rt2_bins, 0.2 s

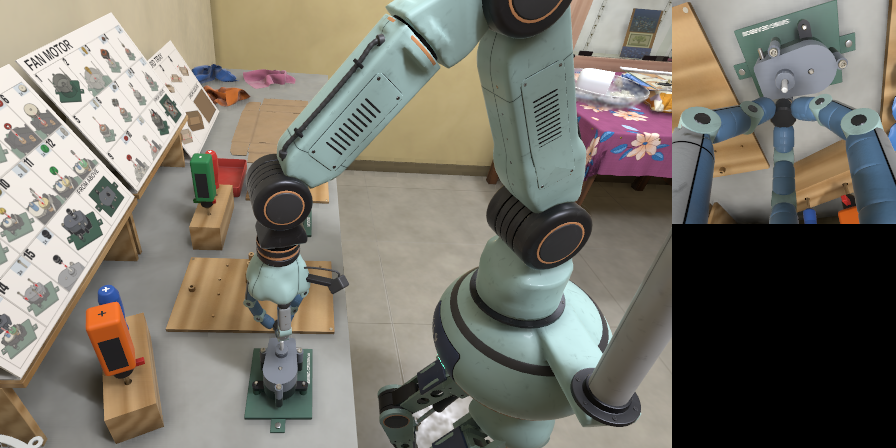R 388 87 137, 1 0 -100, 71 70 0, 14, tips 0 -16 146, 13 7 146, -12 7 146. Base. Camera 357 527 671, -9 -80 -60, -100 5 8

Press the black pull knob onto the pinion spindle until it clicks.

0 126 129 128 128 128 128 255 128 128 128 128 128 128 128 128 128 128 128 128
